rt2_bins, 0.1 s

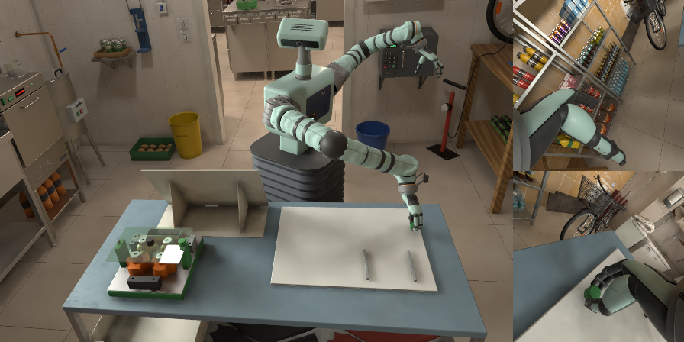R 593 -196 33, 0 0 -100, 65 -76 0, 19, tips 12 23 104, 20 55 105, 5 54 105. L 360 472 329, 0 0 -100, -100 0 0, 81, tips 13 10 103, 18 -89 104, 3 -89 105. Base. Camera 942 -1367 1003, -57 63 -53, 77 63 -9

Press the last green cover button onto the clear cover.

0 128 129 132 128 128 128 244 128 128 128 128 128 128 128 128 128 128 128 128 128 128 128 0 128 128 128 128 128 128 128 128 128 128 128 128
